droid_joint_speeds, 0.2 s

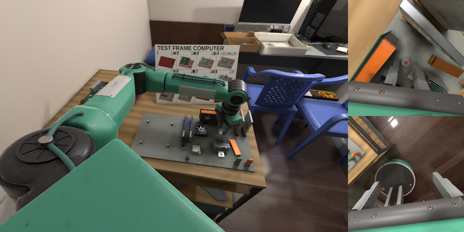R joints 113 56 -91 124 -69 97 -111, 441 -236 283, 0 0 -100, 0 -100 0, 110. L joints 74 37 -83 101 76 -89 34, 577 155 34, 0 0 -100, -48 -88 0, 28. Torso joints 605. Base. Head 40 47. Camera 116 51 576, 52 44 -73, 64 -77 0

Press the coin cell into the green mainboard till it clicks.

[0.00, 0.00, 0.00, 0.00, 0.00, 0.00, 0.00, 0.00, -0.06, 0.00, -0.02, -0.02, -0.06, 0.05, -0.01, 0.75, 0.000, 0.000, 0.000, 0.00, 0.00, 0.00]
